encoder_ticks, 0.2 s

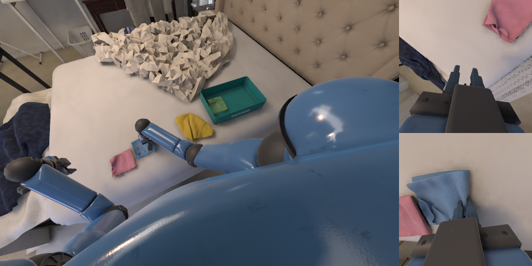R joints -32 29 62 3 -84 28, 544 90 18, 8 11 -99, 8 -99 -11, 11. L joints 30 14 114 2 -106 -99, 499 448 181, 34 15 -93, -88 -31 -37, 28. Torso joints 585. Base. Camera 86 -30 809, 42 -21 -88, -45 -89 0
1682,2379,2759,2081,1091,2364,11,2390,2207,3344,2074,841,917,28,585,0,0,2048

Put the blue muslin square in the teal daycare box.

1680,2378,2754,2081,1097,2366,6,2390,2208,3342,2074,842,917,28,585,0,0,2048
